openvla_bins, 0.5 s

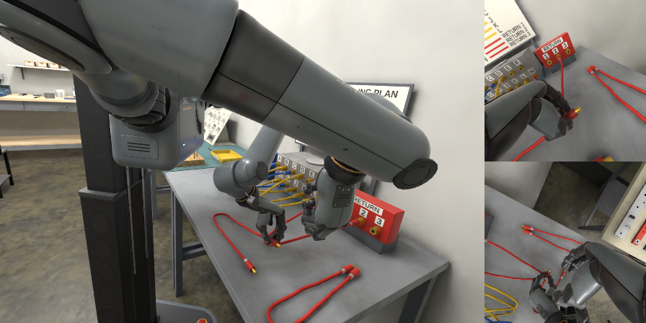R 142 93 487, -28 20 94, 7 98 -19, 48, tips 17 15 123, 26 79 125, 6 79 124, -13 40 67. L 82 214 657, 6 98 18, -85 14 -50, 9, tips 17 -35 122, 25 -61 124, 6 -59 124, -13 -42 57. Base. Camera 1279, 8 -95 -30

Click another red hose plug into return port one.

117 139 139 103 154 132 126 128 128 128 128 128 128 128 128 128 128 128 128 131 115 127 117 128 123 0 128 128 128 128 128 128 128 128 128 128 128 128 128 128 128
